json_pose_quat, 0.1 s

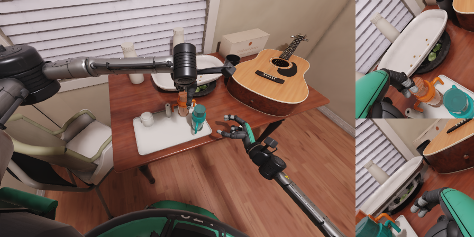R 482 -95 839, 33 91 -24, 94 -34 0, 66, tips 15 6 124, 23 87 125, 6 88 125, -10 40 66, -22 38 59. L 486 61 968, 0 -1 -100, -99 -16 0, 72, tips 15 -3 124, 24 -90 125, 6 -91 125, -10 -40 65, -21 -39 59. Base. Head 12 48. Camera 113 16 1330, 59 14 -80, 21 -98 -2
{"right": {"position": [0.482, -0.095, 0.839], "rotation": [0.355, -0.645, -0.451, -0.504], "gripper": 0.066, "thumb": [0.015, 0.006, 0.124], "index": [0.023, 0.087, 0.125], "middle": [0.006, 0.088, 0.125], "ring": [-0.010, 0.040, 0.066], "little": [-0.022, 0.038, 0.059]}, "left": {"position": [0.486, 0.061, 0.968], "rotation": [0.004, 0.761, -0.649, 0.003], "gripper": 0.072, "thumb": [0.015, -0.003, 0.124], "index": [0.024, -0.090, 0.125], "middle": [0.006, -0.091, 0.125], "ring": [-0.010, -0.040, 0.065], "little": [-0.021, -0.039, 0.059]}, "base": [0.000, 0.000, 0.000], "head": [0.209, 0.837]}

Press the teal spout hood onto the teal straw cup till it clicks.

{"done": true}
